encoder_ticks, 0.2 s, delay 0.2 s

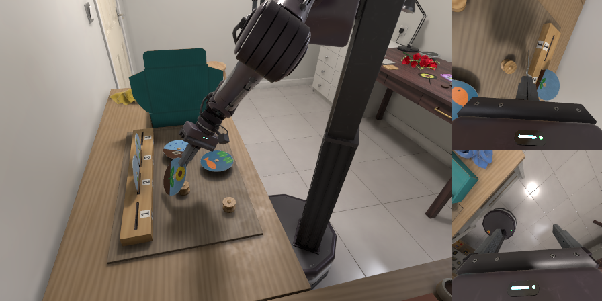R joints -5 118 -4 106 -72 24 110, 389 -475 399, 0 0 -100, 0 -100 0, 110. L joints -15 77 -44 120 1 -67 33, 325 409 128, 39 48 -79, 50 61 61, 0. Torso joints 909. Base. Camera -32 921 637, 31 -73 -60, -92 -39 0
1990,3393,2003,3257,1223,2324,3303,110,1876,2929,1551,3409,2064,1283,2423,0,909,0,0,2048

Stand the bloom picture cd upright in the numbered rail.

1991,3393,2003,3257,1223,2324,3303,110,1810,2958,1760,3473,1715,1291,2613,0,909,0,0,2048
